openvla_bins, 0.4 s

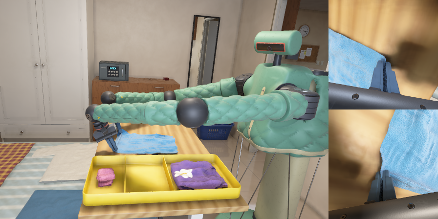R -267 132 1347, 31 95 10, 61 -12 -78, 3. L -253 198 1144, 38 87 32, -91 41 -2, 3. Base. Camera 546, 7 -96 -28

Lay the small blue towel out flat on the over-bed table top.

127 135 131 141 156 155 9 127 130 129 126 125 142 9 128 128 128
